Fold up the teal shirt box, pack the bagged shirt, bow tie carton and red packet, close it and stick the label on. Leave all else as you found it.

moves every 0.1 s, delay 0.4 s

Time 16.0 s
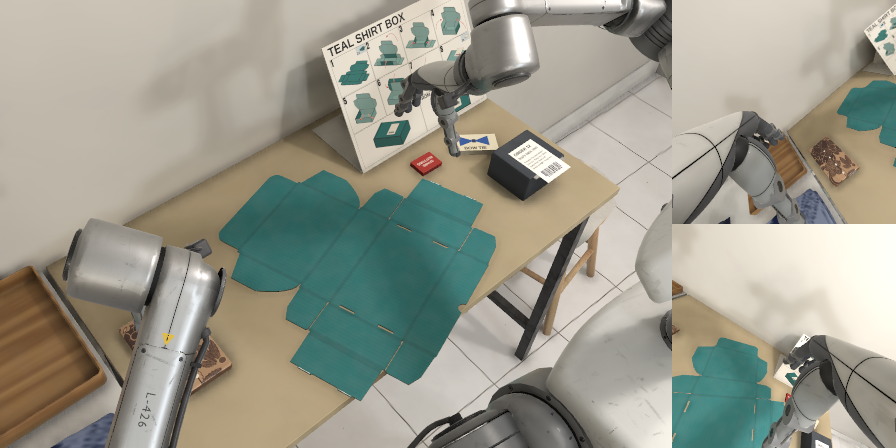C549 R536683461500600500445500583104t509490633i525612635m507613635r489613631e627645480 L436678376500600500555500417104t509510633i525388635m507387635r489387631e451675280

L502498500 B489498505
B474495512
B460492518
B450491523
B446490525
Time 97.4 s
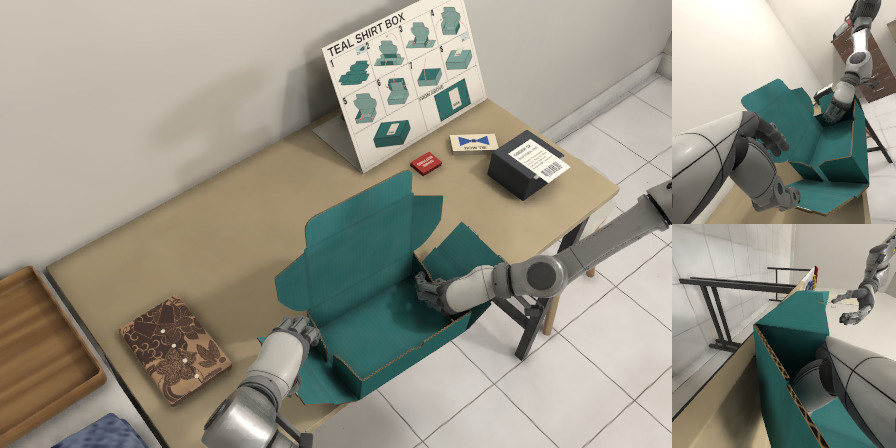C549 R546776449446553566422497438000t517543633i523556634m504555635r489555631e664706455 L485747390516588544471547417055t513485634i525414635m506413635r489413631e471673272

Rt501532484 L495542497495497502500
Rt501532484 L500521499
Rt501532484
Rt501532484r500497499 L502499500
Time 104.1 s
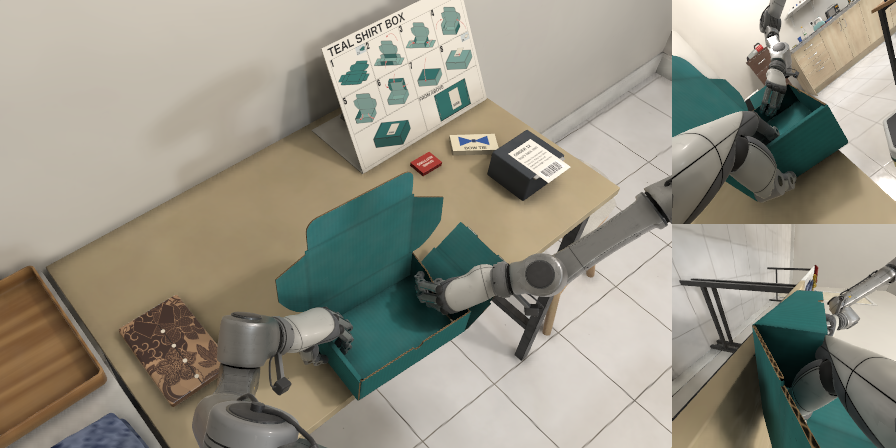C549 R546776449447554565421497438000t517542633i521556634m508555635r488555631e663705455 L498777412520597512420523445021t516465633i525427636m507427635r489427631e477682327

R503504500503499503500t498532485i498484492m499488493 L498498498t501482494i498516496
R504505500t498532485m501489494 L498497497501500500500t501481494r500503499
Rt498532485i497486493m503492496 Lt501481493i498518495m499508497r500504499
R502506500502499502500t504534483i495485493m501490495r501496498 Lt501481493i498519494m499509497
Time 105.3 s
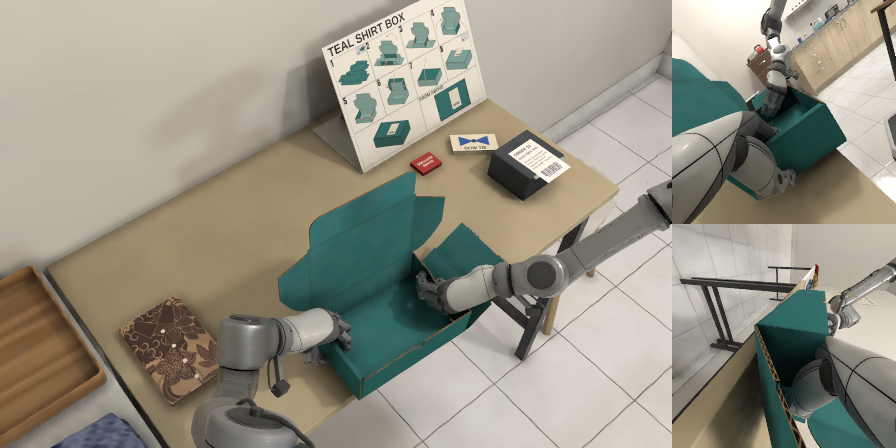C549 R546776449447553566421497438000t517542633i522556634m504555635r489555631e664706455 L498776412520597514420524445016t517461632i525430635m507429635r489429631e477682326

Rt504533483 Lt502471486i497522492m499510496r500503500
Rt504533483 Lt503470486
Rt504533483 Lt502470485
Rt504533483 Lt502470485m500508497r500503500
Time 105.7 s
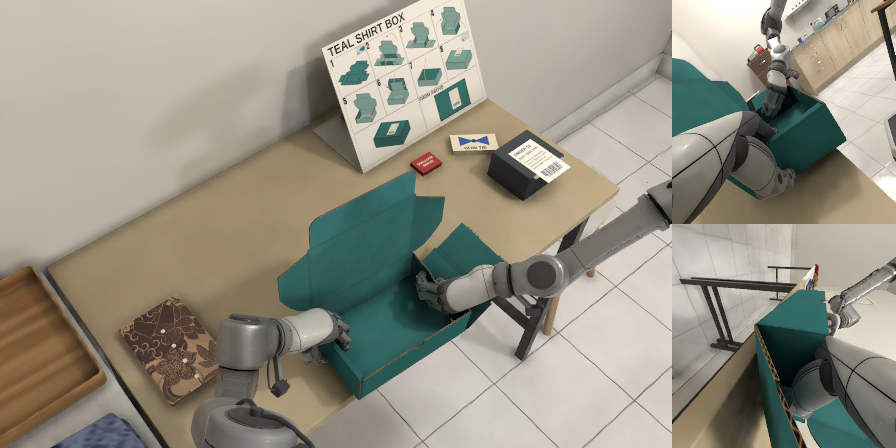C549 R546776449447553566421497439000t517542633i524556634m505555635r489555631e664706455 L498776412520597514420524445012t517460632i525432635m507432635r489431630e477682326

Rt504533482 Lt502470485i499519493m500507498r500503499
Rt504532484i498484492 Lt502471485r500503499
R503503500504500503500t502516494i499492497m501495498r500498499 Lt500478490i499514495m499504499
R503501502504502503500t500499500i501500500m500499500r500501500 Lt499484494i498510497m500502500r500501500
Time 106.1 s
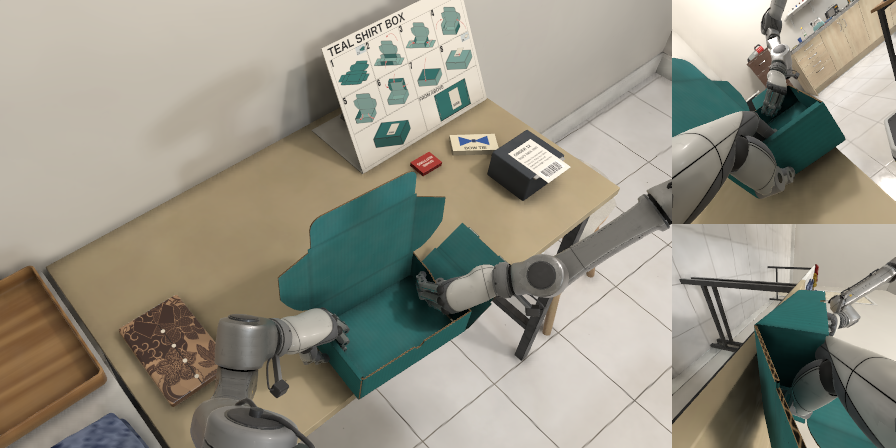C549 R546776449447553566421497439000t517542633i524556634m505555635r489555631e664706455 L497776411520597514420524445006t517458632i523436634m506435633r489433631e477682326

R504498504503503503500m500501500 Lt498487495i498508497m500501500r500500501
R504497504503503503500t500499500i501501500 Lt498490496i498507498
R503497503503503503500m500501500r500501500 Lt498492497i499506498m500501500
R502496501t500500499i500502500m500501500r500501500 Lt497493497m499500500r500502500
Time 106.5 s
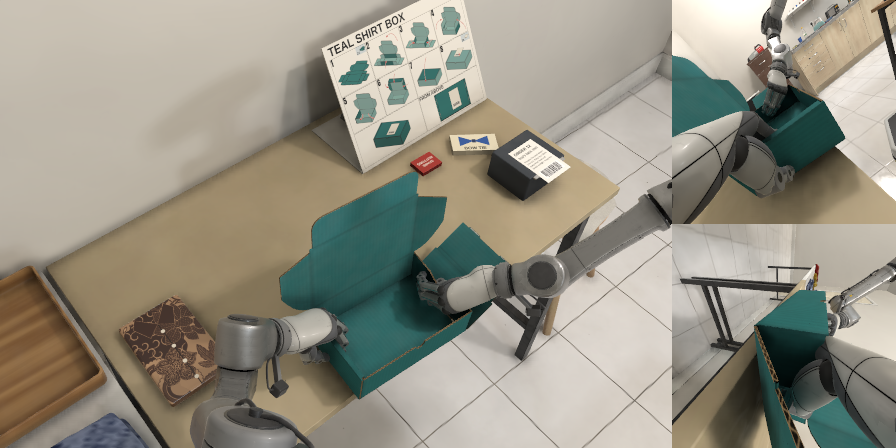C549 R547776449447553566421498439000t517542633i520556634m505555635r489555631e664706455 L497776412520597514420524445004t518457631i526437635m507436634r489435630e476682326

R503489497t499496499i500506500m499506499r500505500 Lt497492498i499507498m500501500
R505478492t499492500i501510501m500511500r500509500 Lt497493498r500501500
R505472490497499500500t498488501i501513501m501515500r500512499e503477508 Lt497493498i499506499r500501500
R505474491491500498500t498488501i501514501m501514500r500514500 Lt497493498
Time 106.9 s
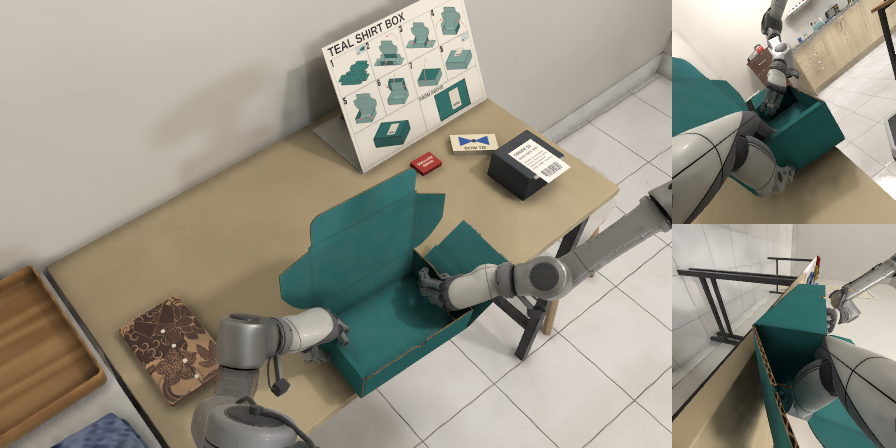C549 R548775451450551570418497443002t517539634i523557634m505557636r489557631e665706455 L498776412520597514420524445005t517457632i525436635m507435634r489434631e476682326

R503479494486501496500t498489500i501513500m501512500r500511500 Lt497492497
R502484496483501496500t498490500i501512500m501511500r500513501 Lt497492497r500502499
R501488497483500496500t498489500i500512500m501511500r500513500 Lt497492497
R501489498483500495500t499493500i500508500 Lt497492497m500501500
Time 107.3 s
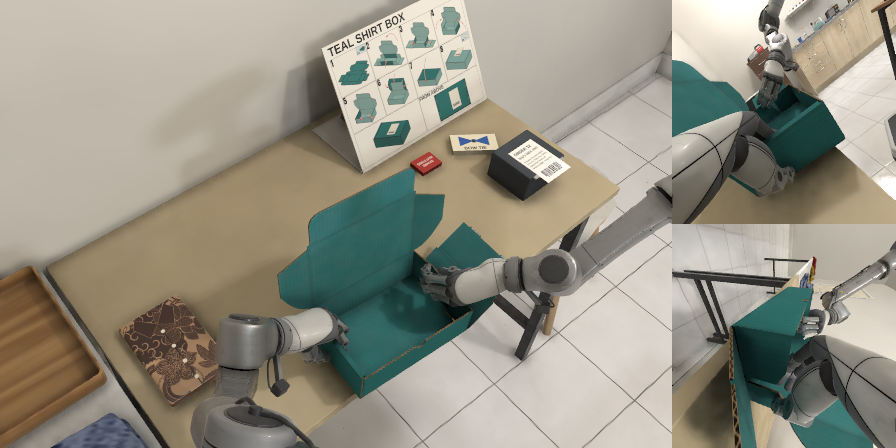C549 R550767449449553568418496443023t515530634i524569635m505570635r489567631e667701456 L498776412520597514420524445006t517458632i525436636m507435635r489435631e476682326

R500490498482500495500r500506500 Lt497492497r500501500
R500491499482501496500 Lt496492497
R500492499482501496500 Lt496492497
R500492499482501495500 Lt496492497
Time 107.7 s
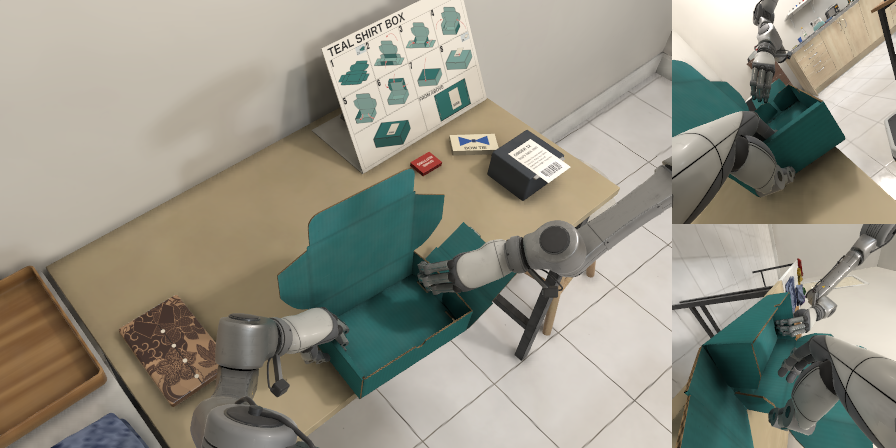C549 R551761447454571554417488445051t513517634i525584635m507584635r489584631e668691459 L498776412520597514420524445006t517458633i525437636m507435635r489435631e476682326

R500491499482500495500 Lt496492497r500502499
R500492499482500495500 Lt496492497
R500493499483501496500 Lt496492497
R500492499483501496500 Lt496492497
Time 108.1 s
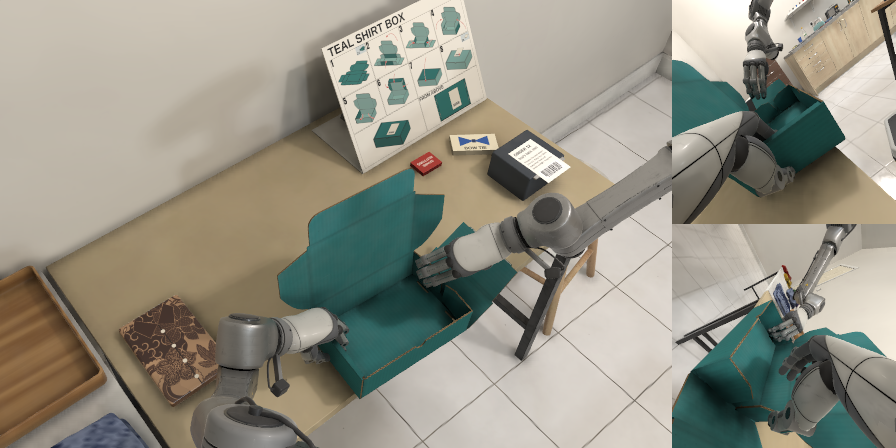C549 R551759446460585533415480451055t513515634i525587635m507586635r489587631e668684460 L498776412520597514420524445006t517458633i525437636m507435635r489435632e476682326

R500493499482500495500 Lt496492497r500501500
R500493499482500495500 Lt496492497
R494494494487505498500 Lt496492497
R486495487494513501500 Lt496492497r500502499
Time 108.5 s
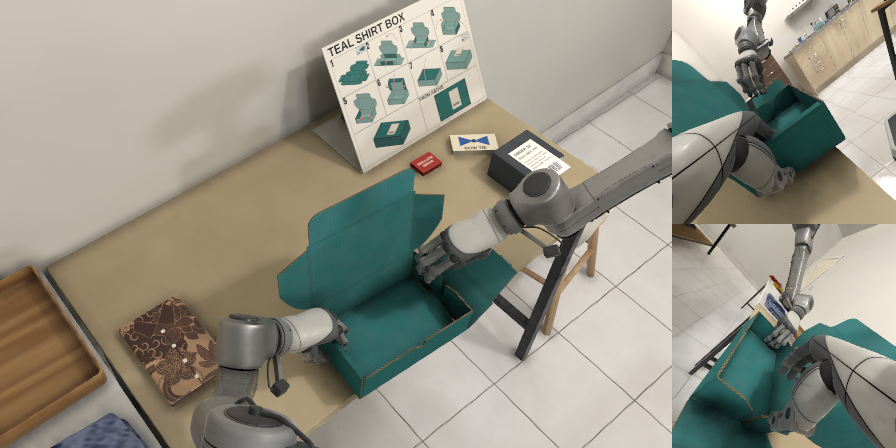C549 R551756445467594510413474457055t513515634i525587635m507586635r489587631e666677461 L498776412520597514420524445006t517458633i525437636m507435635r489436631e476682326

R480497480499518503500 Lt496492497
R479497479500519504500 Lt496492497
R478497479500518504500e490534496 Lt496492497
R478497479501519504500e484533495 Lt496492497
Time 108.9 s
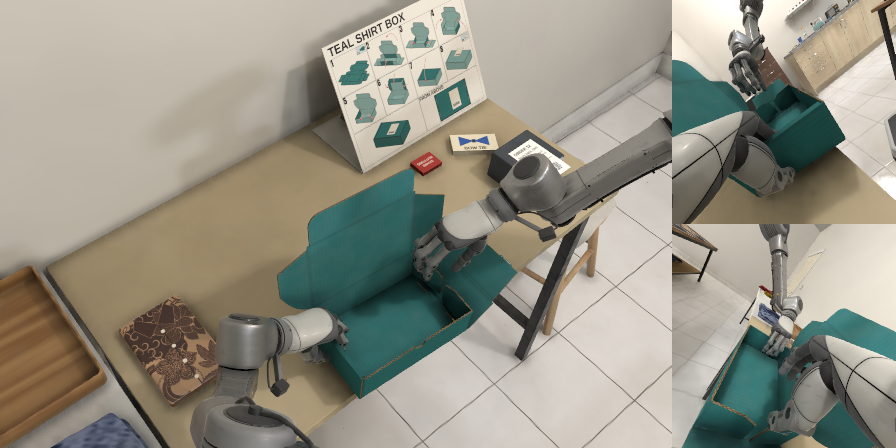C549 R549754442471595491410470468055t513515634i525587635m507586635r489587631e663673462 L498776412520597514420524445006t517458633i525437636m507435635r489435632e476682326

R477496479501519504500 Lt496492497
R478496479501519504500 Lt496492497
R480498479501519504500 Lt496492497
R482499478500519502500 Lt496492497
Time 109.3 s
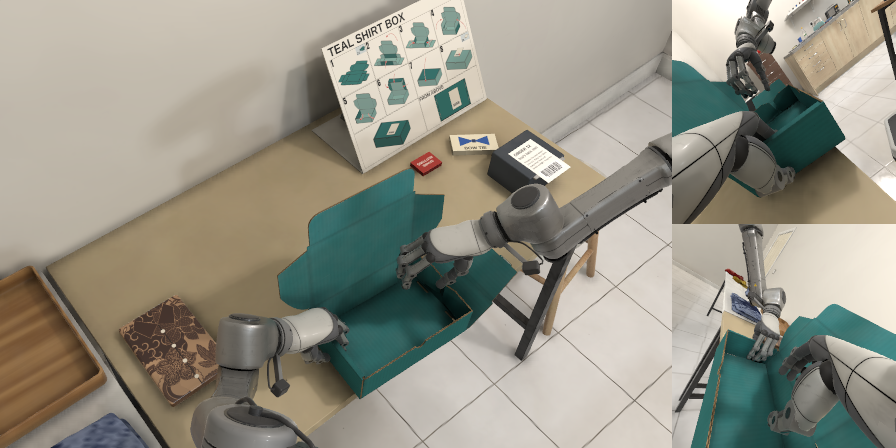C549 R540752434465594498406465493055t513515634i525587635m507586635r489587631e661685461 L498776412520597514420524445006t517458633i525437636m507436635r489436631e476682326

R486500477499519500500e463523489 Lt496492497
R489502477499519498500 Lt496492497
R491503478498519496500 Lt496492497
R493503478498519495500 Lt496492497
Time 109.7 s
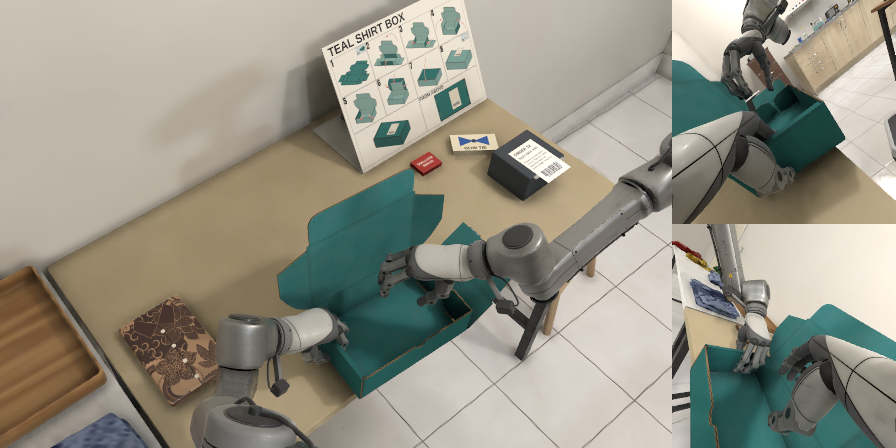C549 R531752427462592507409462516055t513515634i525587635m507586635r489587631e652698458 L498776412520597514420524445006t517458633i525437636m507435635r489436631e476682326

R493503478498518496500 Lt496492497
R493503478498518496500e459516478 L501499499t496492497
R493503478498518495500e459514476 Lt496492497i499505498
R493504478498518495500e460515472 Lt496492497
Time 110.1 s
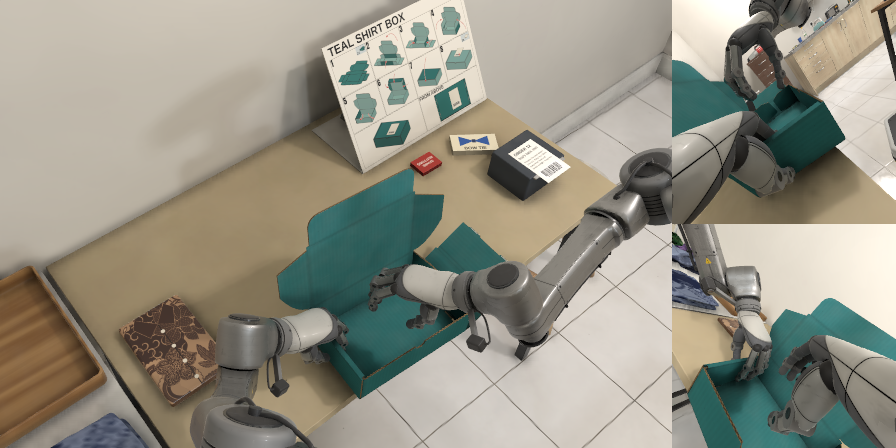C549 R526753417469594514417466544055t513515634i525587635m507586635r489587631e636708452 L498776412520597514420524445006t517458633i525437636m507436635r489436631e476682326

R490505476498518495500e460517467 Lt496492497
R486507475498518495500e459516463 Lt496492497
R482510475498514497500e463512464 Lt496492497
R479513478499507499500e472507471 Lt496492497
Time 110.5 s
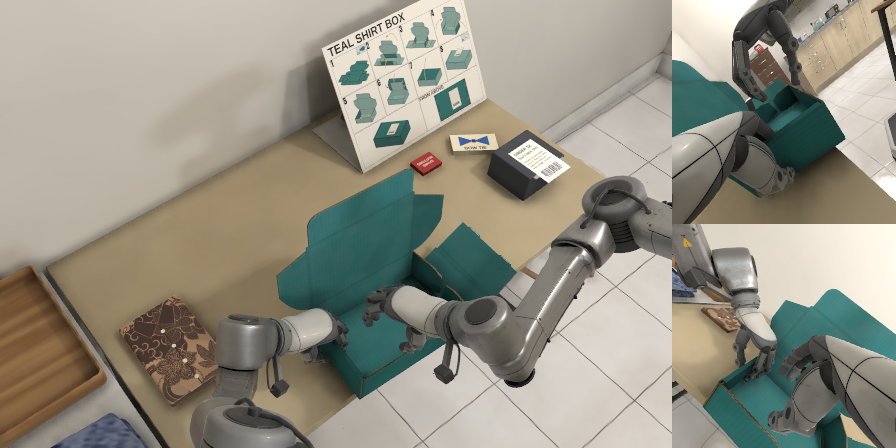C549 R523755409479596517430473566055t513515634i525587635m507586635r489587631e620715443 L498777412520597514420524445006t517458633i525437636m507436635r489436631e476682326

R484514485 Lt496492497
R493512493 Lt496492497
R500508499 Lt496492497
Lt496492497
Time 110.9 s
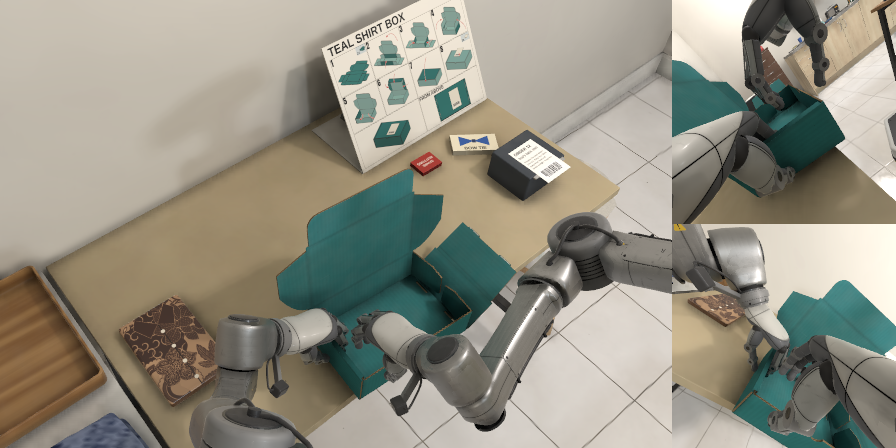C549 R516759398489598517445479581055t513515634i525587635m507586635r489587631e604721429 L497777412520597514420524445006t517458633i525437636m507436635r489436631e476682326

Lt496491497i500504499m500503499r500501500
R501501500 Lt496491497
R501501500500500499500 Lt496491497m500502499
R502505501 Lt496491497
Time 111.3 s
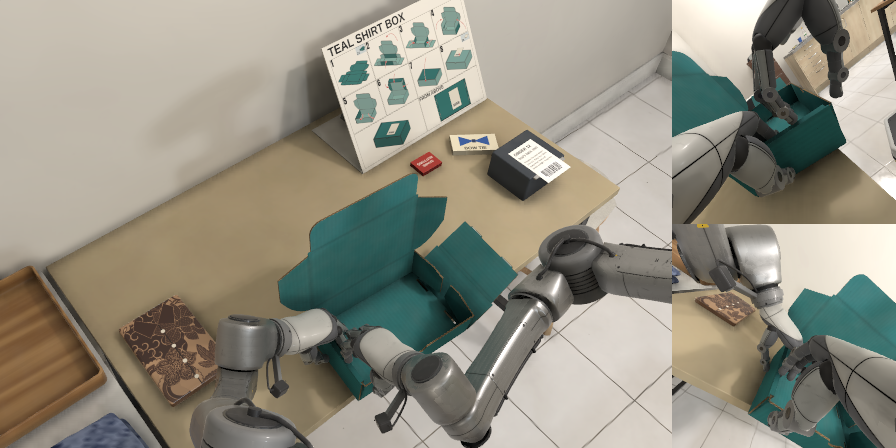C549 R513763395489598518445479581055t513515634i525586635m507586635r489587631e600723423 L497777412520597514420524445006t517459633i525437635m507436635r489436631e477682326

R503511501 Lt496491497
R505517501 Lt496491497
R506521501i500497501 L501499500t496491497
R505526502i500494501 L501500500t496491497
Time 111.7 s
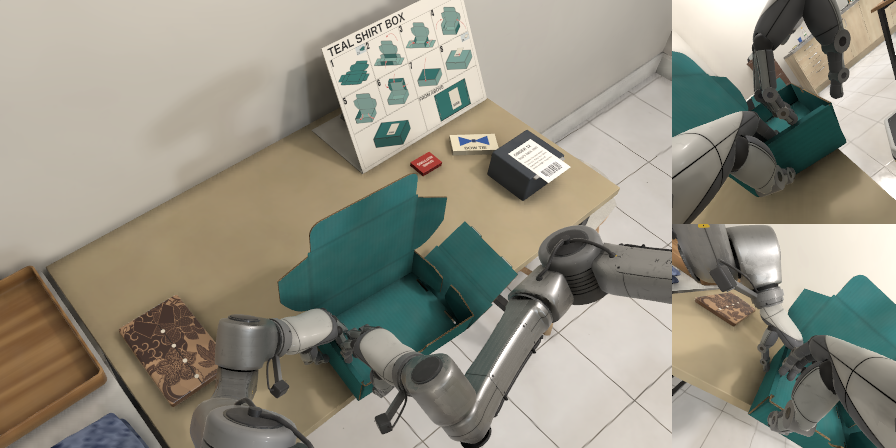C549 R513763395489598518445479581055t513515634i524586635m507586635r489587631e600723423 L497777412520597514420524445006t517459633i525437636m507436635r489436631e477682326

R505531504i500491502e506507499 L501501500500500499500t496491497
R504532505i500488502 L500502501t496491497
Ri499484502 L500502501t496490497
Ri499481502 Lt496491497
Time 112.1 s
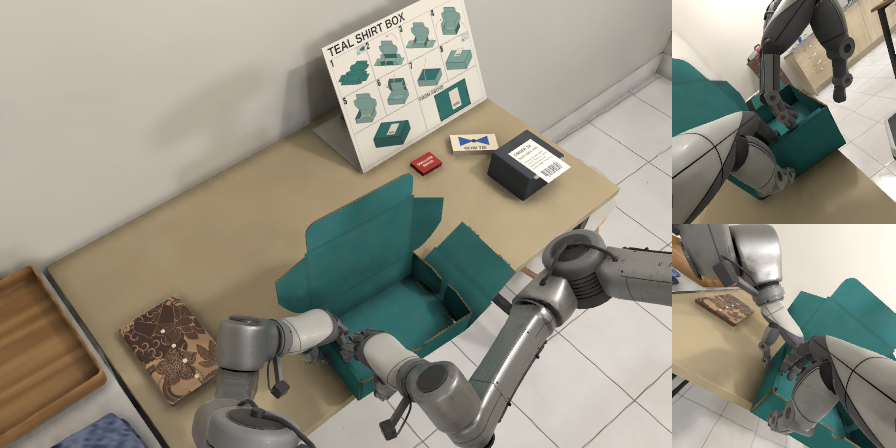C549 R514765395485597521446475580059t513515634i525594634m507586635r489587631e601725422 L498777411519597514420524445006t517459633i525437636m507436635r489436631e477683326

Ri498477501 Lt496490497
Ri498475501 Lt496491497m500501500
R500517508i498473501 Lt498496499i500502500
R499501507493500489500i498472500 L500501501t500501500i500499500m500500499r500499500
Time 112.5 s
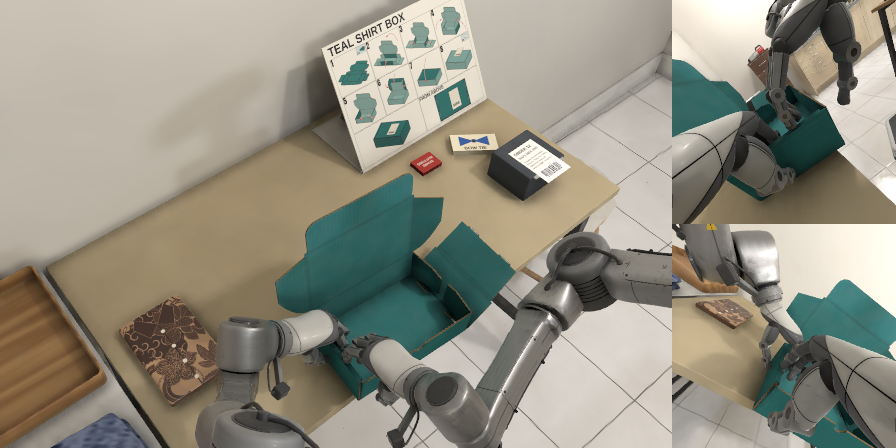C549 R515767394480595524447469579062t513515634i526599634m507586635r489587631e602726422 L498777411520597514420525445006t517459633i525437636m507437634r489436631e477684326

R501490509493499490500i497471499e498490508 L500500501m500499500
R508484509i497474497e502489513 L501499501t500501500r500499500
R520479514496499495500e513490520 L503496499t500501500i500499500m500499500r500499500
R529476522498497498500i500507500e525489528 Lt500502500i500498500m500498500r500498500
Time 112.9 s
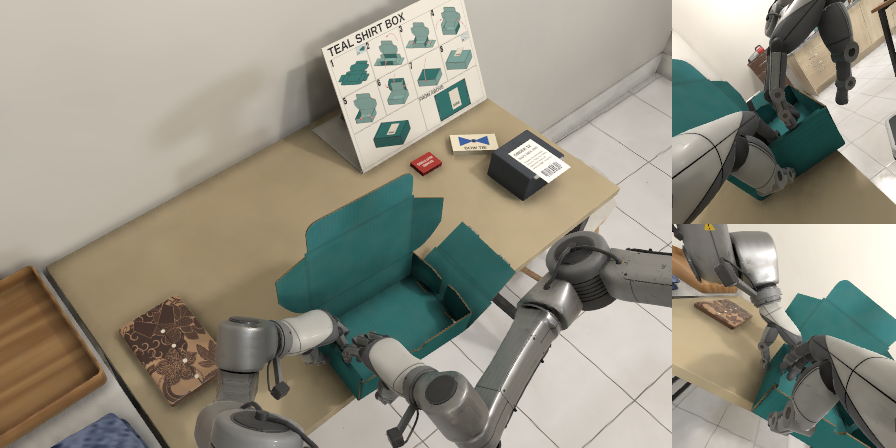C549 R514766395481595523447470579059t513515634i526594636m507586635r489587631e602726423 L498777411520597514420525445006t517459633i525437636m507436635r489436631e477684326

R535479530500492500500i501517501e539485537 L503495499499500503500t499506500i500494500m500495500r500494500
R536483536501486501500i501518501e552480543 L504497501497500506500t498510500i500491499m500491500r500491500
R535486538502483502500i501510501e560476543 L504497502495500507500t498513501i500489500m500489501r500489500
R535487537502482503500e566473539 L504497502494499508500t498513501i500489500m500488501r500489500
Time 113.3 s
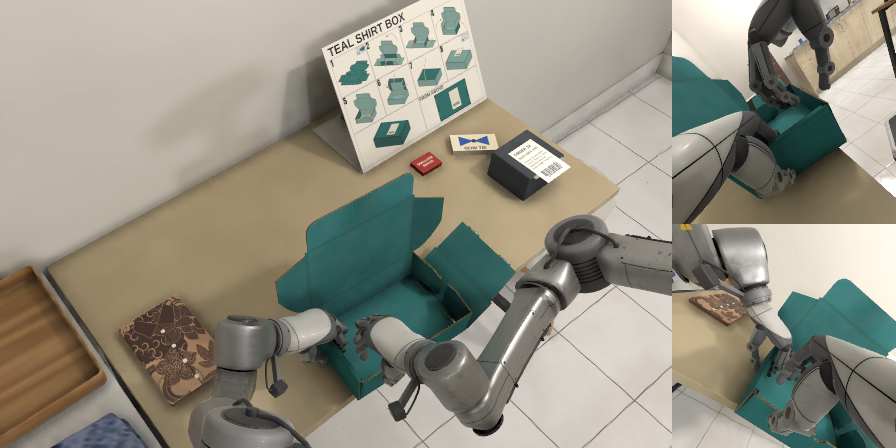C549 R518759400488598518443478579045t513515634i523567634m507586635r489587631e604722428 L497777412521597514420525445010t517461633i525435636m507435635r489434631e476683326

R535486536502481503500e570470533 L504497501495499508500t498513500i500489500m500488500r500489500
R535486536502481503500e573467527 L505496501495500508500t498511500i500490500m500490500r500490500
R534486536502481503500e573466519 L505497500494500508500r500494500
R534487536501481503500e572463512 L504497501494500508500
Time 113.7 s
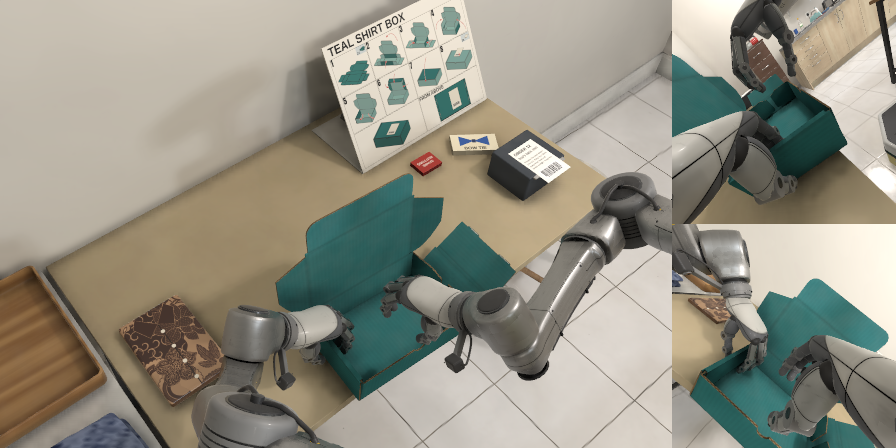C549 R532752415481597517429475566055t513515634i524586635m507586635r489587631e624715445 L498776412513599509419516444031t515472634i525425635m507425635r489424631e477678328

R534488537501481503500e569462505 L504497501495500508500
R534490536501481504500e564463499 L504497501495500508500
R534495536501481506500 L503503501496500506500
R535504534501482507500 L503513501
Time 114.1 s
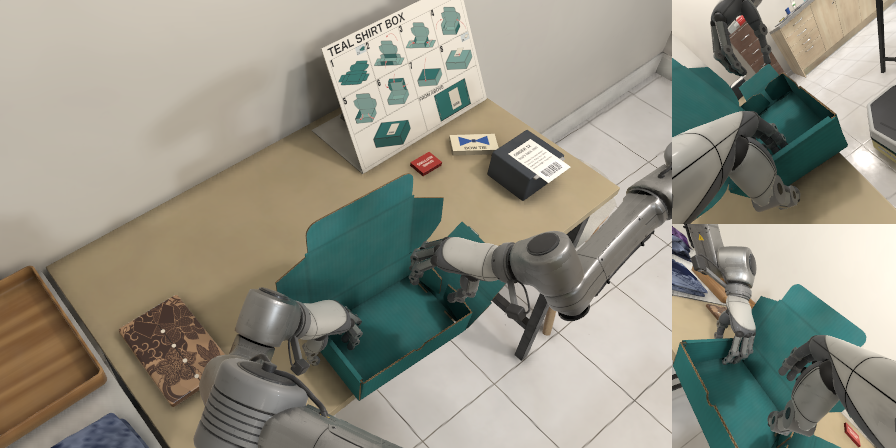C549 R546746430473595514415470543055t513515634i525586636m507586635r489587631e654701457 L499775412501600501418501443055t513485634i525414636m507413635r489413632e479671333

R536512533500482508500 L500519499
R537516532500482508500 L497517497
R538517531500482508500 L495511496
R537519532500482508500 L496511496i499499500m499500500
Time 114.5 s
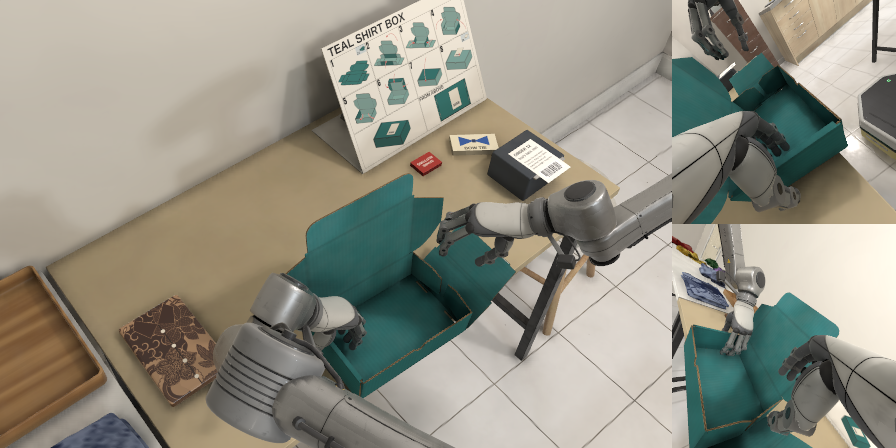C549 R560743445464593507409463517055t513515634i525586636m507586635r489587631e682687457 L500776413492599494418490443055t513485634i525413636m507413635r489413632e482664340

R533524531499486506500
R528531528499491503500 L497511497m499501501
R520541521500496500500 Li499500501
R512550512501501496500 L496510496499499503500
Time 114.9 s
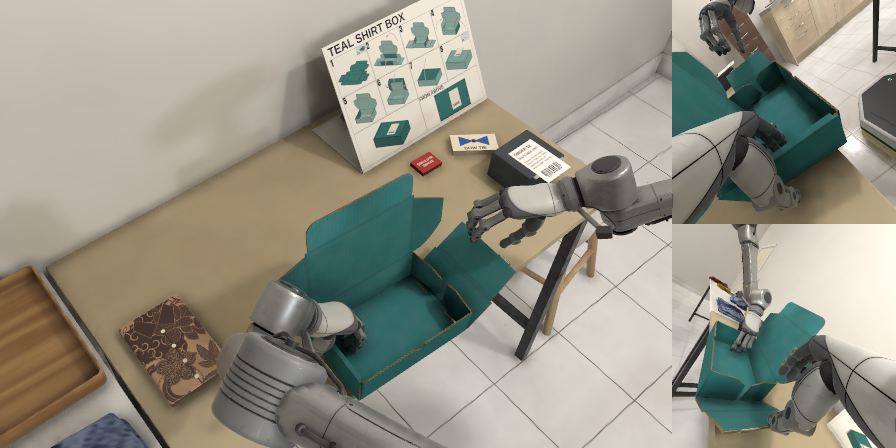C549 R573748457454589498411454496055t513515634i525586636m507586635r489587631e700689450 L500779413493600495418492443056t513485634i526413635m507413635r489413632e482669340

R504541505501503495500
R500519501
Li498500501
hold
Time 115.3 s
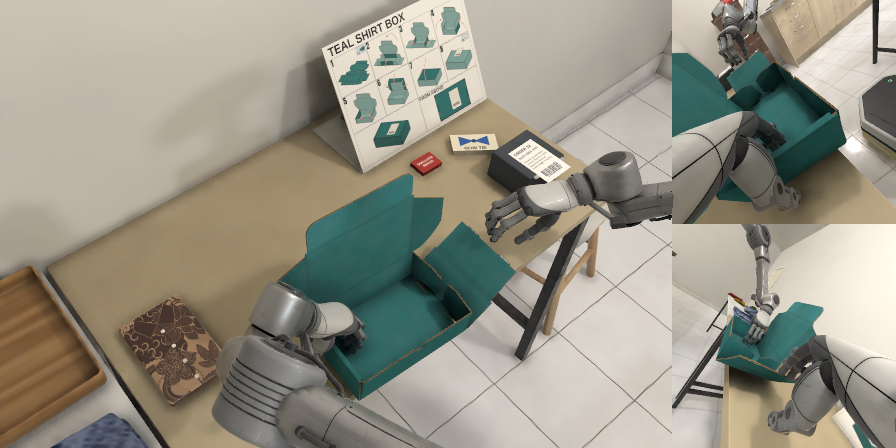C549 R586763469450586490416449483055t513515634i525586636m507586635r489587631e702697446 L500779413494600496418493443056t513485634i525413635m507413635r489413632e482670340

hold
hold
R489493493499499507500 Lm499502501
R480486487498498514500
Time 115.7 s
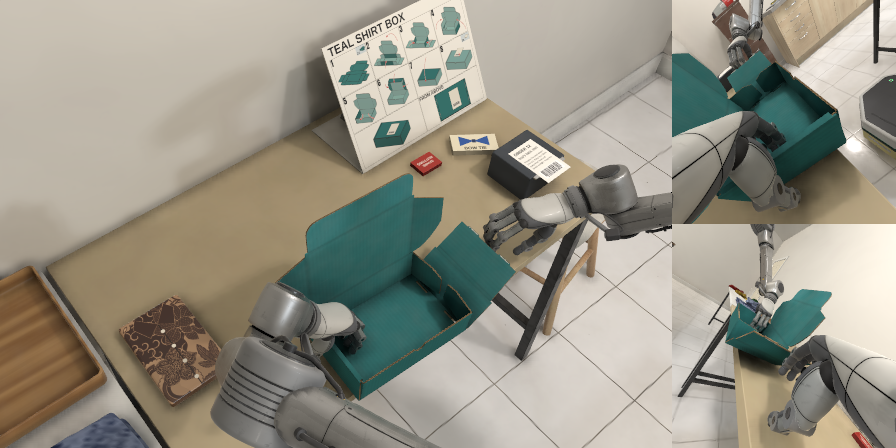C549 R587771469453588492413452485055t513515634i525586636m507586635r489587631e700702445 L500779413494600496418493443056t513485634i525413635m507413635r489413632e482670339

R476484484497497517500
R475484483497497516500i500501500
R474484483497496512500
R473482484498496508500 Lm500502501
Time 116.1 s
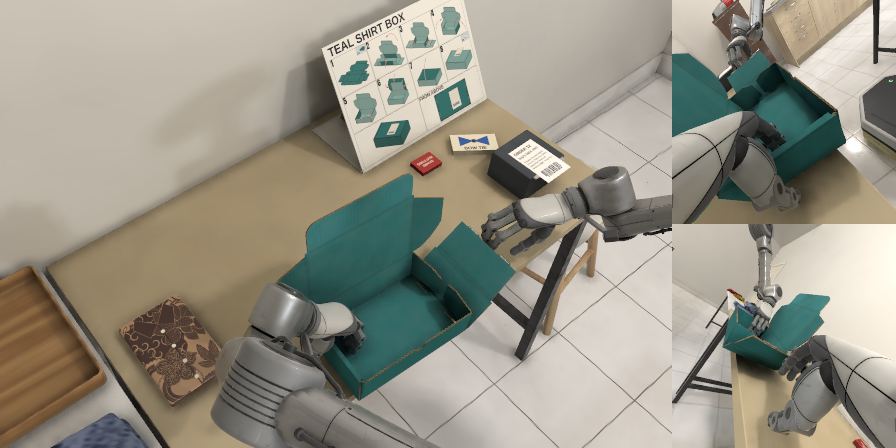C549 R585770468450586491415449484055t513515634i525586636m507586635r489587631e700704445 L500779413494600496418493443056t513485634i525413635m506412635r489413632e482670339

R473481484499495504500
R473481484500495501500m500501500 Li498501501
R472486483500495500500
R469492479500494499500i501504500
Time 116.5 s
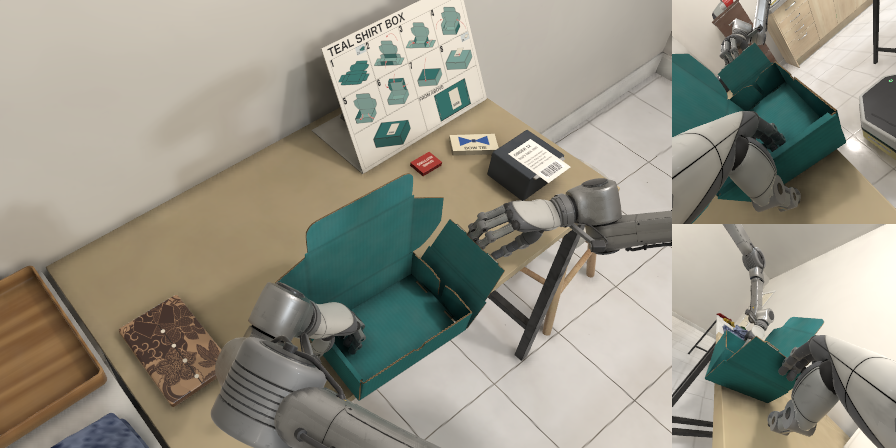C549 R573762461432572484430431483055t513515634i525587636m507586635r489587631e698714441 L500779413494600496418493443056t513485634i525413636m506413635r489413632e482670339

R467498478501492497500m500504501 L498512497i499495501
R467502480503491494500i502507500m500505501 Li500490501m500496501
R475505487505490490500i501504500m500501500 Li500489501m500495501
R482508491506490487500 Li501488500m500495501
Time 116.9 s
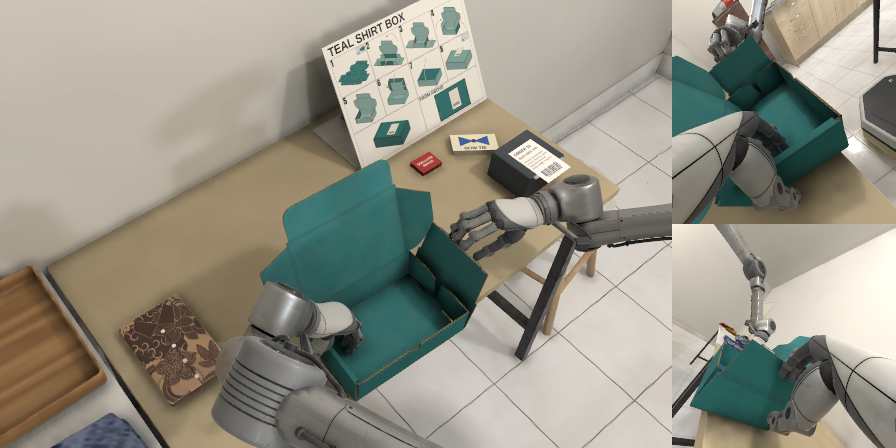C549 R564756455432570480433429480052t513515634i524582635m506583635r489587631e691714444 L500779413494600496418493443052t513485634i524418635m506417635r489413632e482670339

R486511495507491485500m500499500 Li501487501
R488512496508491485500 Li501486501m500494502
R490513497508491486500i500499500 Li501485501
R492513498508491487500i500497500 Li501484501m500493502
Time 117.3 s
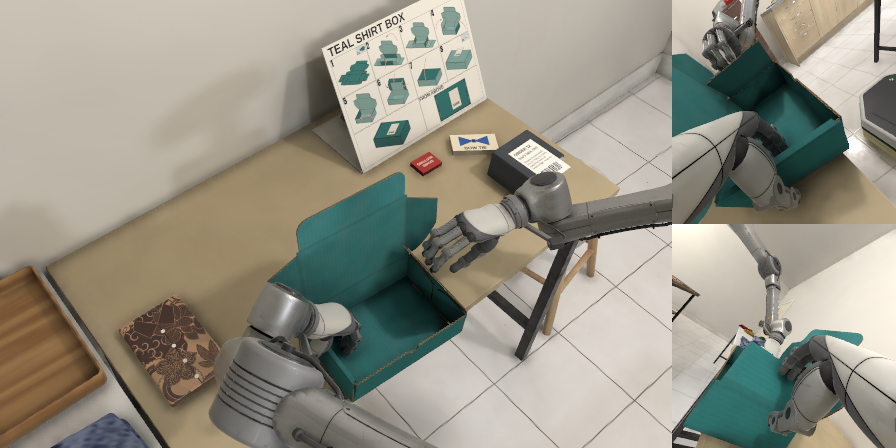C549 R551757447443578474430437467056t513515634i525588635m506588635r489587631e678710451 L499779413494600496419492442051t513485634i524420635m506416635r489413632e482670339

R495509499505494491500i500497500 Li501483501
Li502482501m500493502
R500501500i499498500m500499500
Rm500499500 Li502481500m500493502
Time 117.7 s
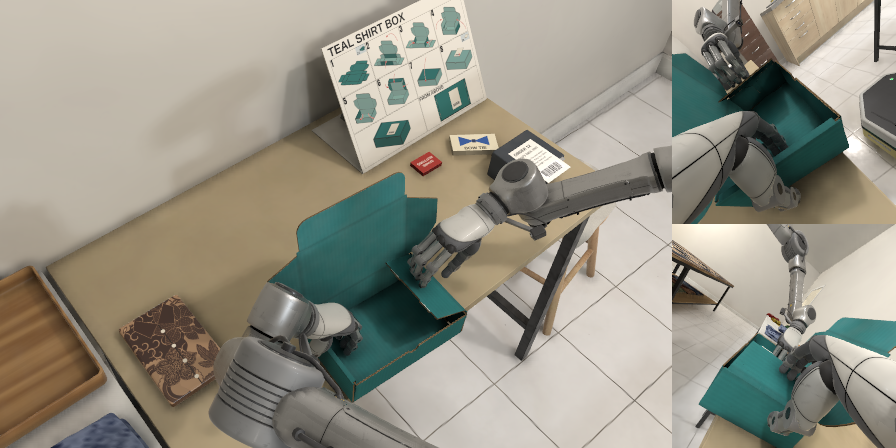C549 R548763445463590477425456451058t513515634i525590635m506588635r489587631e663698458 L499779413493600496419492442052t513485634i524419635m507415635r489413632e482670339

R499501500t500502500i500498500m500498500r500498500 Li502480500
R494502498t501505500i500495500m500495500r500495500 Lm499493502
R489504495501501499500 Li502480500
R491507496503501496500t501504500i500495500m500496500r500495500 Lm499493502
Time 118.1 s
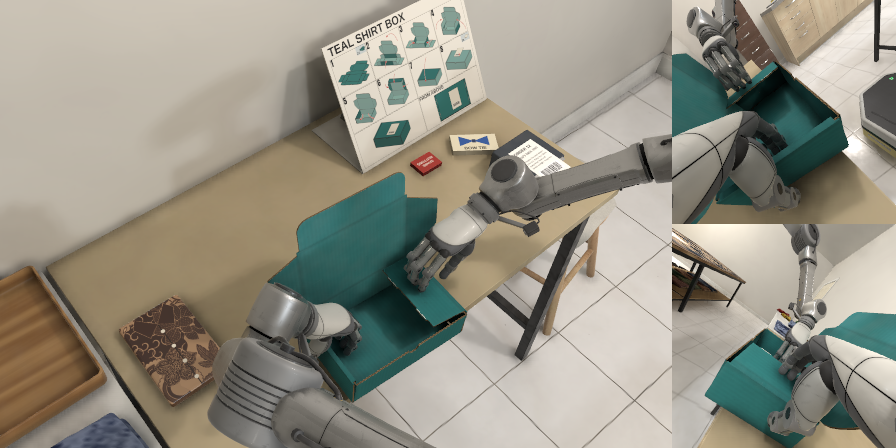C549 R547764445468592479424462447056t513515634i525587635m506588635r489587631e658694459 L499779413493600496419492442053t513485634i524418635m507414635r489413632e482670339

R496510498505500493500t501503500i500495500m500496500r500495500
R499513500507500490500t500499500i500495500m500496500r500495500
R500515499508500488500t500499500i500499500m500501500r500496500
R500514499509500486500t500506499i500497499m501500500 Li501487500
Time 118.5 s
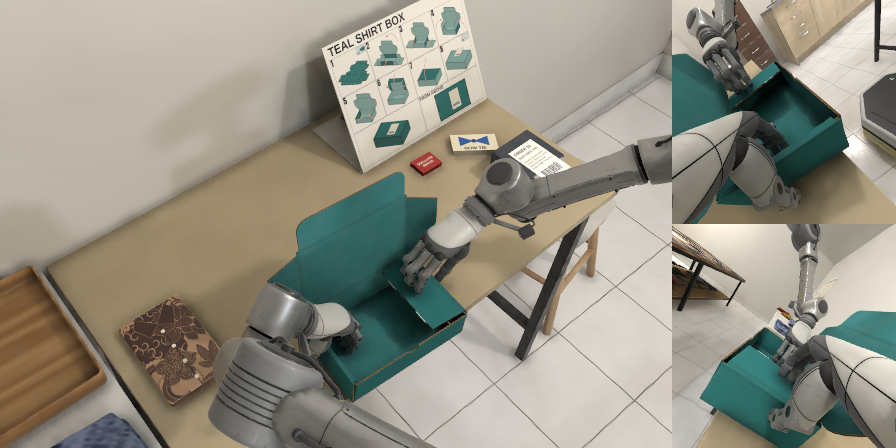C549 R545765444469593479424462447048t513519634i525583635m506583635r489583632e655694459 L499779413493600496419492442055t513485634i525414635m507414635r489413632e482670339

R499515499511500484500t500507499m500501500 Li501490500
R499515499511500483500t500507500i500497500m500498500r500499500 Li501492500
R499513500511500484500t500504500i500497500m500498500r500498500 Li501495500
R500508501510500487500t500503500m500497500r500497500 Li500497500
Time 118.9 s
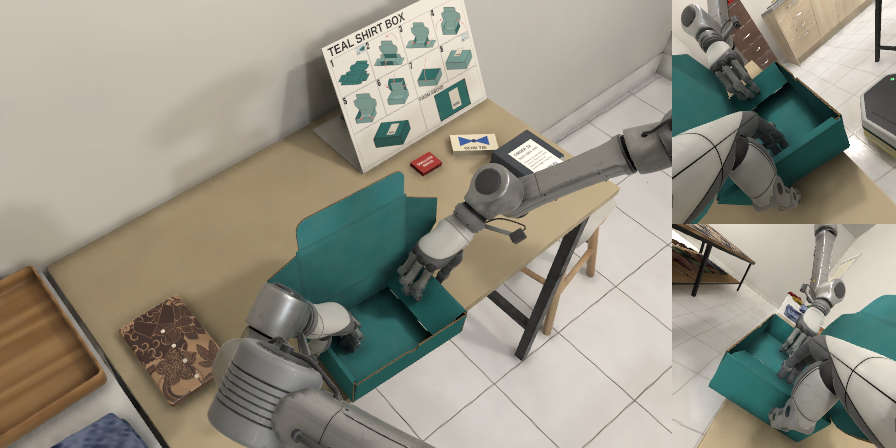C549 R545771444484598490419480444045t513519634i525579635m506581635r489577631e648687460 L499779413494600496419493442059t513485634i525407635m506413635r489413632e482670339

R500503501507500490500t500503500i500496500m500497500r500497500 Li500499500m501495501
R502501501501499498500t500503500i500496500r500497500 Li500501501
R504501502496499505500t500503500i500496500m500498500r500497500 L502511497i500502501
R506501503493500510500t500504499i499495499m500497500r500497500 Li500504501m501495501
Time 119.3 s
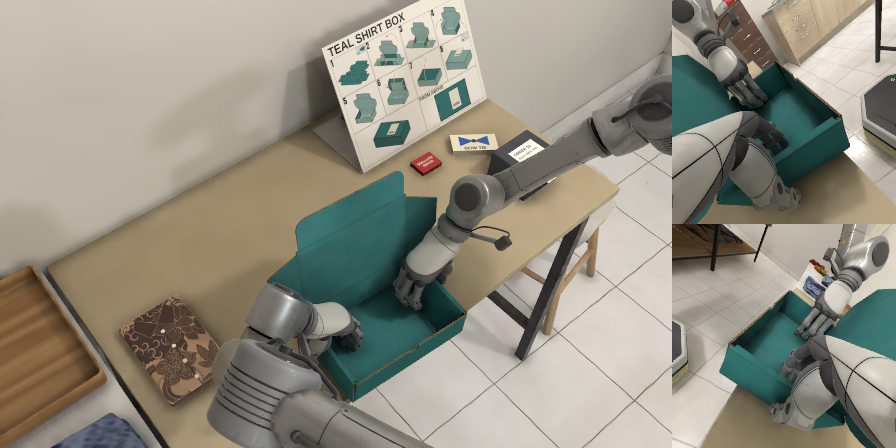C549 R545777445506600505418508443035t515527633i525577635m507580635r489576631e631674459 L499779413494600496419493442060t513485634i526405635m506412636r489413632e482670339

R506500504491500513500t500503499r500498499 Li500505501m501496501
R506499504490500515500t500502500m500497500 Li499506500
R507499505490500515500t500502500i500495500 Li499507500m500497501
R506499505491501513500t500503499i500494499 Li499508500
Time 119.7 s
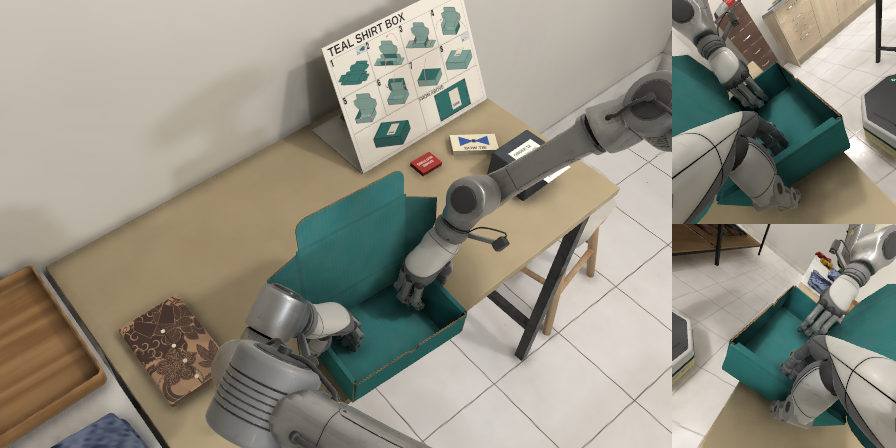C549 R546777445507600505418508443030t515530633i525575635m507577635r489573632e628672458 L499779413495600497419494442060t513485634i526406636m507412636r489413632e482670339

R505499504493501511500t500505499i500492499m500497499r500499500 Li499509500m500497501
Rt500506499i499491498m500496499 Li499510500
R502499502499500503500t500505499i499491498 Li499511500
Rt500505499i499489498m500495499r500497499 Li499512500
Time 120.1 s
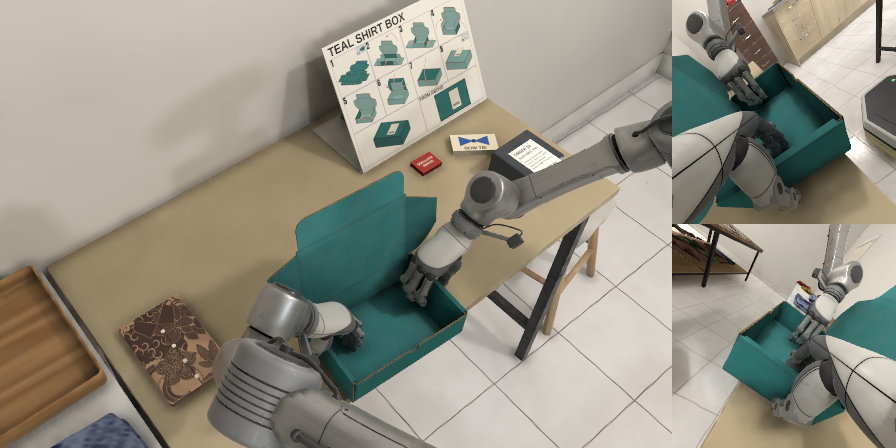C549 R547777446487599491419485443026t516533633i525574636m507575635r489573631e644686460 L499779413495600496419494442059t513485634i525407635m507412635r489413632e482670339

Rt500507498i499489497m500494498 Li499513500
R500500500500500500500t500508498i499488497 L500500500500500500500i499514500
Rt500509497i499487496m500494498 Li499515500
Rt500511497 Li500503500m500498501
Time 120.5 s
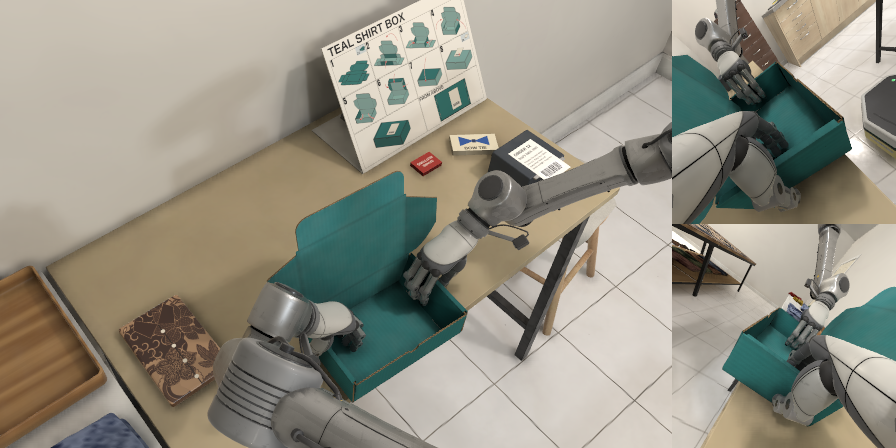C549 R547777446480597487421476444021t516537632i525574636m507574635r489574632e650693459 L500779413495600496419494442059t513485634i525408635m506413635r489413632e482670339

Rt500513496 L501500498i501494500m500501500
Rt501514496i498487497m499495499 Li501492500m500502500
R501499500t501515495m499494499r500498500 L500502497499500501500m500503500
R502499501t501516494i498486496 L499508495498500503500i500497500m500503500
